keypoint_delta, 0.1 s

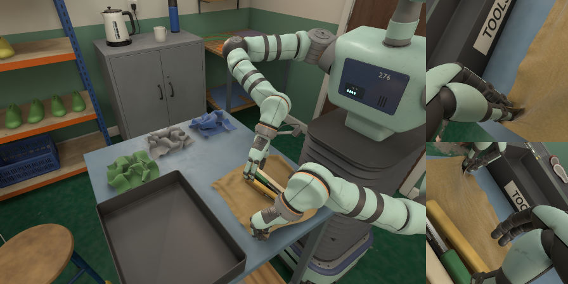R 128 513 523, 2 100 1, -64 2 -77, 48, tips 12 9 104, 18 70 105, 3 70 105. L 124 551 337, 14 99 2, 98 -14 12, 0, tips 14 -36 106, 20 -43 106, 6 -40 106. Base. Camera 576, -1 60 80, 100 1 0

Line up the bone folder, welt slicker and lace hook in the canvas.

R485500498499499511510501493t500500500i500500500m500500500 L500500500t501474489i495517492m498508495 B500500500
